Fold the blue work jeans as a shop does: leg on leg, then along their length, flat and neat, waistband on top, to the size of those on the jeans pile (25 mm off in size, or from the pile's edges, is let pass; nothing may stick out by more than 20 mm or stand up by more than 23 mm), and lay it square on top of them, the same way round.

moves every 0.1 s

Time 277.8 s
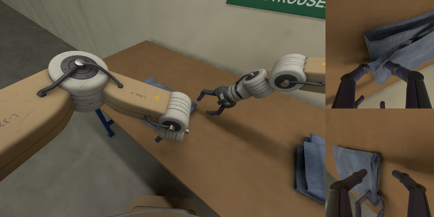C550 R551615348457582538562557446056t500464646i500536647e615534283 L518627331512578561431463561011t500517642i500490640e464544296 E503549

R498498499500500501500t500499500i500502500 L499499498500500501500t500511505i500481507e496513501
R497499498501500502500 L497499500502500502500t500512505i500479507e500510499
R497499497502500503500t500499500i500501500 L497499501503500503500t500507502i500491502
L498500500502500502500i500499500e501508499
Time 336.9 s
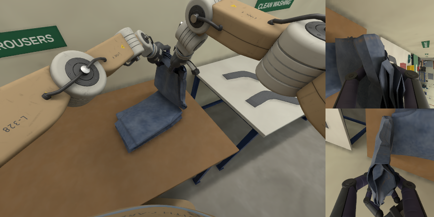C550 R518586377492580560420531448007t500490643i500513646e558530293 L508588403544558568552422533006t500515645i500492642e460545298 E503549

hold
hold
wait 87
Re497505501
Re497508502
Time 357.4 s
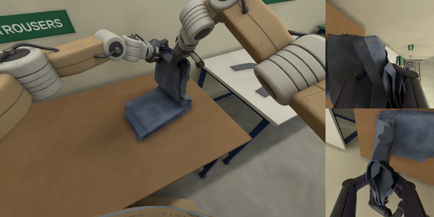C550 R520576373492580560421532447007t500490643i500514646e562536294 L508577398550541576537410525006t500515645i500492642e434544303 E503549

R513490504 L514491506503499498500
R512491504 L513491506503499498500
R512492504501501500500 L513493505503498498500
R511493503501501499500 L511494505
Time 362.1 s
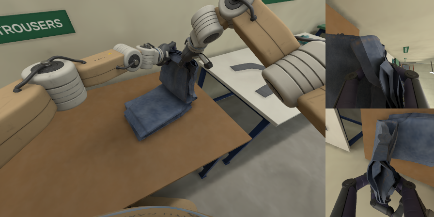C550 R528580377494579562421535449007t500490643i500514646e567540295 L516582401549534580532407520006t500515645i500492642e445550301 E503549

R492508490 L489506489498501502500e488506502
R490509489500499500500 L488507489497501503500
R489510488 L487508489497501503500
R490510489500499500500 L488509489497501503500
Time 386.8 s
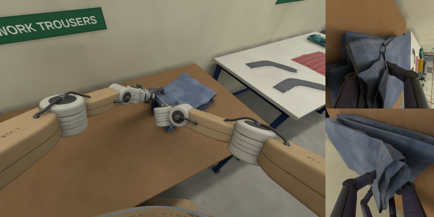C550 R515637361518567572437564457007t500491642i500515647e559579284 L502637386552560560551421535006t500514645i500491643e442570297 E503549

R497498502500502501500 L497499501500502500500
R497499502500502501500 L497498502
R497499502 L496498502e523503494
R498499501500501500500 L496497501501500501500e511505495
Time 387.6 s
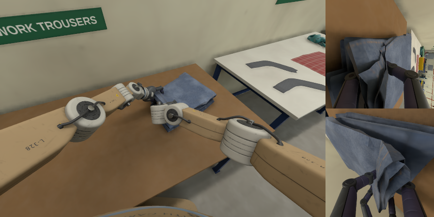C550 R513637363521567572435564459007t500492642i500515647e554577284 L501637388554561558553422533006t500514645i500491643e452572294 E503549

R501499499
hold
hold
L499497496500501500500
hold
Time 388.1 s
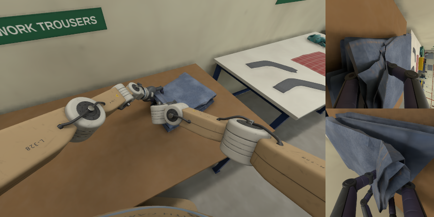C550 R513637363520567572435564459007t500492642i500515647e554577284 L501637388554561558552422533006t500514645i500491643e452572294 E503549

hold
L500497496500500500500
hold
L499497496
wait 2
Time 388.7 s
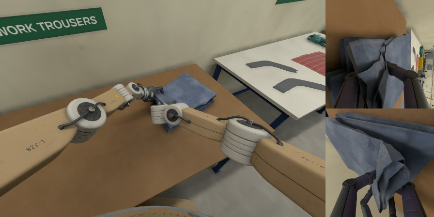C550 R513637363520567572435564459007t500492642i500515647e554577284 L501637388554561558552421533006t500514645i500491643e452573294 E503549

hold
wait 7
R502498500 L500497497501499500500e496496503
R503498501 L502497497502499500500e495494504
R504498501501500500500 L502496497502498501500
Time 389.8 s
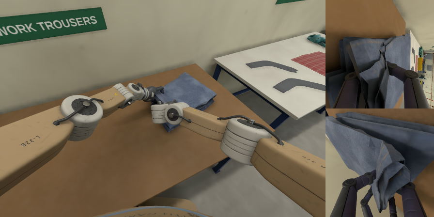C550 R514637364520567572435564459007t500492642i500515647e554577284 L501637389553559560552421532006t500514645i500491643e451571295 E503549

R504498501 L502497498502498501500
R504498501 L503497498501498501500
R503499500t500526485i500455467 L503498497501498501500e517507493
R500500497499500502500t500518491i500463477 Le514506494
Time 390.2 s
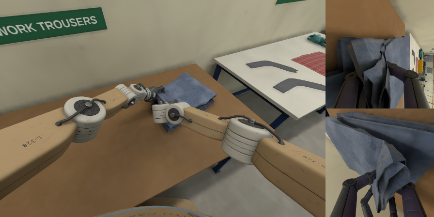C550 R515636364521566572435564459007t500492642i500515647e555577284 L502637389551559562552421533006t500514645i500491643e453572294 E503549

R497501495498500504500t500502499i500485492 L500498496
R498501496497500504500t500490503i500502499
R499500497497500504500t500488503i500505499
R499499497497500505500t500487503i500507499
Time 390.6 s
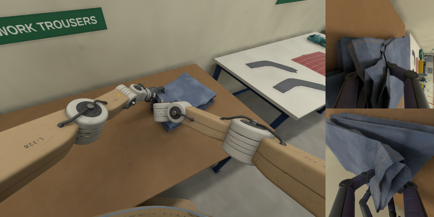C550 R513638363516570569431558457022t500481646i500519647e556578284 L502637389551559563552421533006t500514645i500491643e455572293 E503549

R499499497497500505500t500489501i500508499
R500500498497500505500t500491501i500509500
R500500498497500505500t500493500i500511500
R499500497497500505500t500499500i500511501
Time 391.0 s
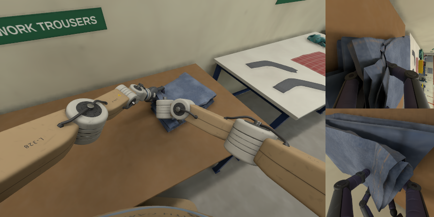C550 R513638363511575566427551455037t500470647i500523645e558579284 L502637389551559563552421533006t500514645i500491643e455572293 E503549

R499500497497500505500t500499499i500514501
R499500497497499505500i500514502
R499500498497499506500t500497500i500517502
R499501498496500506500t500498500i500517502
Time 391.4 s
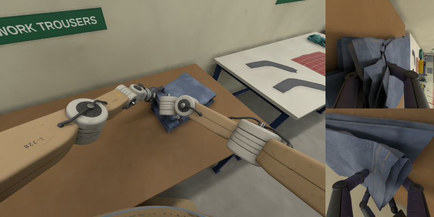C550 R512638363505578562423543452043t500468646i500528645e560580284 L502637389551559563552421533006t500514645i500491643e454572294 E503549

R499501497496500506500t500496500i500520502
R498501496496500505500i500520502
R499502497497500505500t500496500i500522501e500504498
R498502497497499505500t500497500i500522501
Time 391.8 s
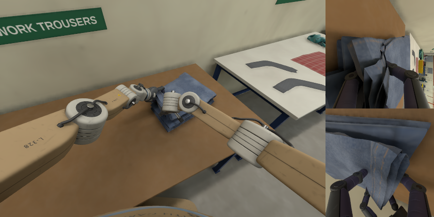C550 R511638362498581558420533450053t500464646i500534645e561581284 L502637389551559563552421533006t500514645i500491643e454572294 E503549

R498502496497499505500t500495500i500524501
R498503496497500504500i500523501
R499503496497500503500t500495500i500523500
R498503496498500502500t500496500i500523499
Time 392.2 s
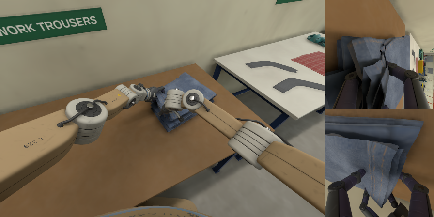C550 R510638362493583555418526449065t500460646i500541646e562582283 L502637389551559563552421533006t500514645i500491643e454572294 E503549

R498504496498500502500t500494500i500524499
R498504496498499502500t500494500
R498500498499500502500t500493500i500501500
R499499497499500502500t500494500i500487501
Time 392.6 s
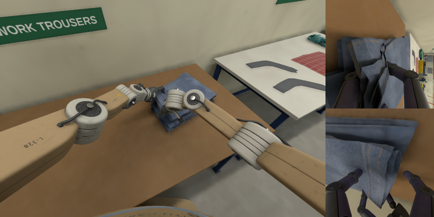C550 R509639361489584552417522448091t500452646i500560646e562582283 L502637389551559563552421533006t500514645i500491643e455572294 E503549

R499499497498500502500t500503501i500494502
R500499498498500503500t500518499i500480502
R499499498t500496500i500499500
R498500497499500502500t500491500i500501499
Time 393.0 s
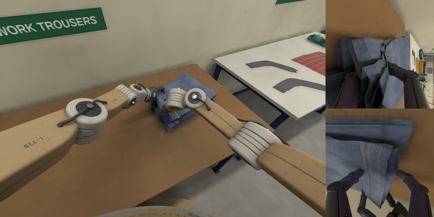C550 R508639360487585551417518448078t500453646i500547648e561582283 L502637389551559563552421533006t500514645i500491643e454572294 E503549

R497501496498500502500t500486500i500509499
R499501497498500502500t500489499
R499500497499500502500t500489499i500505500
R499500497499500502500t500492499
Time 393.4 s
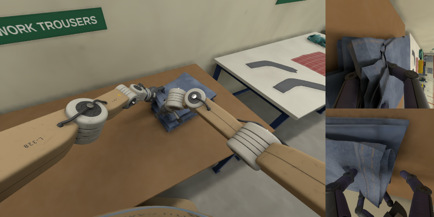C550 R507639360485586550416516448099t500440646i500555647e561582283 L502637389551559563552421533006t500514645i500491643e455572294 E503549

R500500497499500502500t500492499i500505499
R499500497499500502500
R499500498499500502500t500494500i500505500
R499500498t500496500i500504500
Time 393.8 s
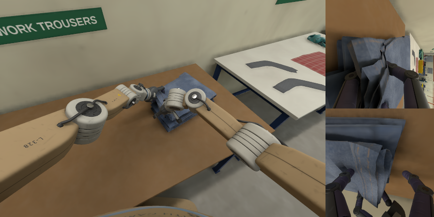C550 R506639359483586549416513447110t500434645i500561647e561583282 L502637389551559563552421533006t500514645i500491643e455572294 E503549

R500500497499500501500
Rt500499500
Rt500501500
R501500499t500502500
Rt500503500
Rt500504501
hold
Rt500505502
Rt500506502
hold
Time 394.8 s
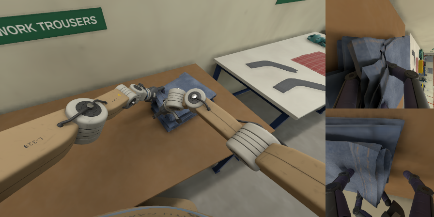C550 R506639359483586548416513447110t500435646i500562647e561582282 L502637389551559563552421533006t500514645i500491643e454572294 E503549

Rt500506502
Rt500507501
Rt500507501
Rt500507501
hold
Rt500507502
hold
hold
Rt500508501
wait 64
Rt500507502
hold
hold
Rt500507501
hold
hold
hold
L500495497500499501500t500473485i500533478e490494506
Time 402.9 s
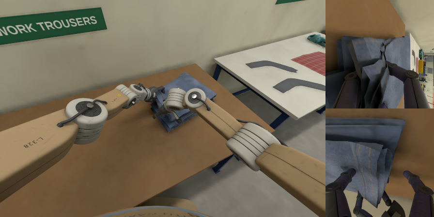C550 R506639359483586549416514447108t500438646i500562647e561582282 L502637389551559563552421533006t500514645i500491643e454572294 E503549

L502490497t500487494i500516493e483486511
L502489496500500501500t500503500i500494502e488489508
L500492496500500501500t500508501i500487503
L499495496t500510501i500485503
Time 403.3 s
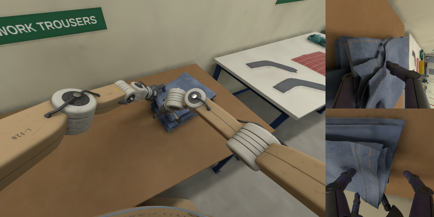C550 R506639359483586549416514447108t500438646i500562647e561582282 L503634389549560563553422533018t500518645i500484645e448567297 E503549

Rt500506501 L499495496500500501500t500510501i500487501
L499495496499500501500i500489501
L498496496499500501500t500505500i500490500
L497496496499500502500t500502500
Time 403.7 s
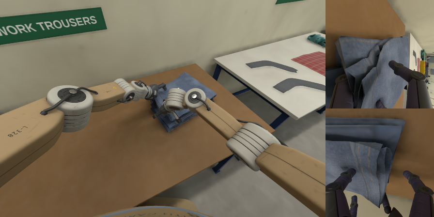C550 R506639359483586549416514447108t500438646i500562647e561582282 L503633389548561563554423534043t500528646i500468647e446566298 E503549

L496496495499500502500t500504500i500494499
L496497494499500502500
L495497494498500502500t500505500i500496499
L495497494498500503500t500503500i500498500
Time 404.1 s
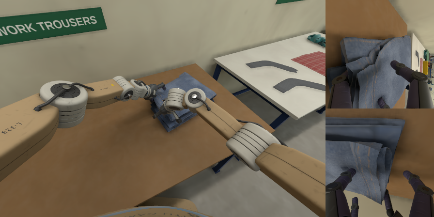C550 R506639359483586549416514447108t500437646i500562647e561582282 L501633388546564561556425535054t500532646i500462646e443563299 E503549

Rt500506500 L495497494t500504500i500497500
L495497494499500502500t500503500
Rt500505501 L495497494498500502500t500505500i500497500
Rt500505501 L494497494498500502500
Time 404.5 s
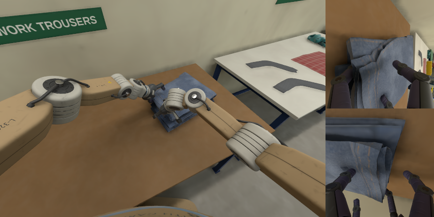C550 R506639359483586549416514447108t500437646i500562647e561582282 L499633386544567560559428537063t500538646i500459646e440560300 E503549

L494496494499500502500t500505500i500496500
L494496493499500503500
L493497492t500505500i500495500
L493496492498500502500t500503500i500497500
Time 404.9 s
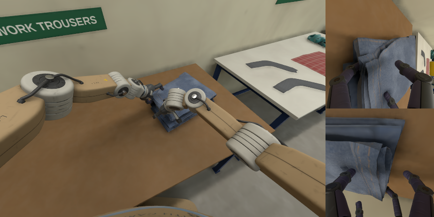C550 R506639359483586549416513447108t500437646i500562647e561582282 L496632384542569559561430538071t500542646i500454646e436558301 E503549

Rt500506502 L493496493498501502500t500504500
L492497493499501502500i500501500
L492498492499500502500
L491498492499500503500
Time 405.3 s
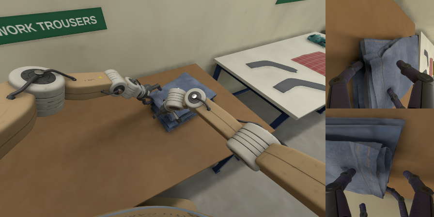C550 R506639359483586549416514447108t500437646i500562647e561582282 L493631381540571558563433539076t500546646i500454646e432555302 E503549

L492499492498500502500
Rt500506501 L492499492498500502500
L493498493
L493498494499500501500
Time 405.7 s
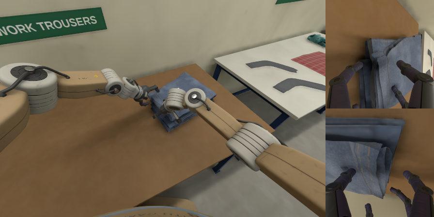C550 R506639359483586549416514447108t500437646i500562647e561582282 L489632378538574556565436541076t500546646i500454646e429553302 E503549

L494498494499500501500
L494497494
L494496494500500501500
L495496494499500502500
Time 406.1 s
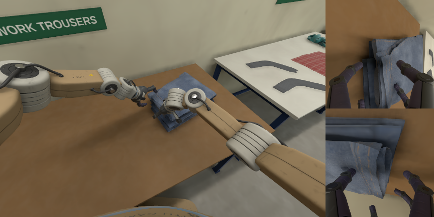C550 R506639359483586549416514447108t500437646i500562647e561582282 L486631376537575555566437541076t500546646i500454646e425551302 E503549

L495496495
L496494496
L496494496500500501500
hold
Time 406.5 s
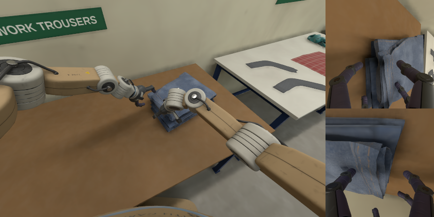C550 R506639359483586549416514447108t500437646i500562647e561582282 L484629375536576555567439542076t500546646i500454646e423549302 E503549

Rt500505501
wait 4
L499499498
hold
hold
